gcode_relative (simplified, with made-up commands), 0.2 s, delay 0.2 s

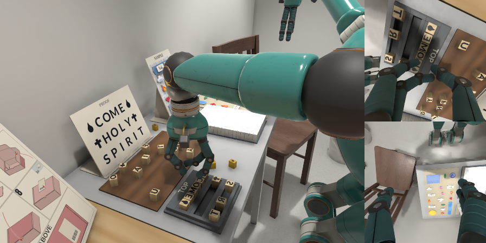R 327 -216 1044, 0 0 -100, 0 100 0, 126, tips 0 -75 146, 12 74 147, -12 74 147. L 419 417 839, -6 2 -100, 94 34 -5, 7, tips 0 19 145, 12 -20 146, -12 11 130. Base. Camera 195 842 1223, 43 -77 -47, -88 -47 -4

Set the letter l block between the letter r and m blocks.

T2 G91 G1 X31.4 Y-21.8 Z-0.4 A-0.4 B-0.8 C-12.0 S7.0
